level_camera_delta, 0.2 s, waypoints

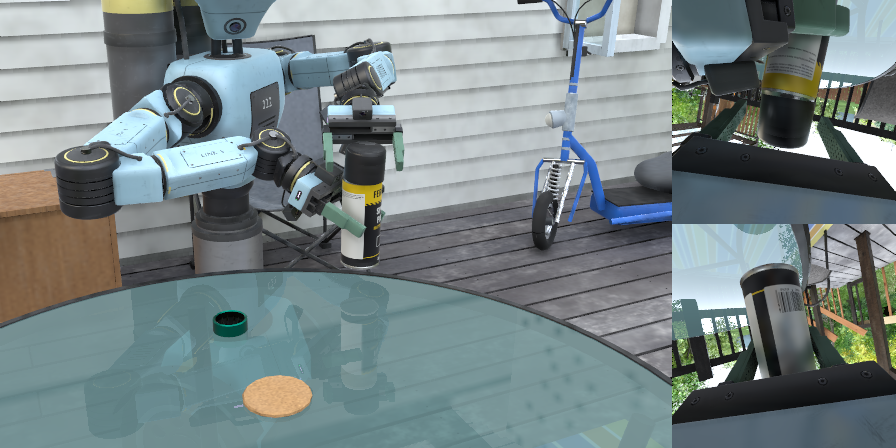R 53 456 1198, 80 43 -42, 47 1 88, 66. L 47 355 1195, 3 40 -92, 100 0 4, 100. Camera 1276, 0 36 93, 100 0 0

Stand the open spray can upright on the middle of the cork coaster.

R500500500500500500490 L500500500500499500436
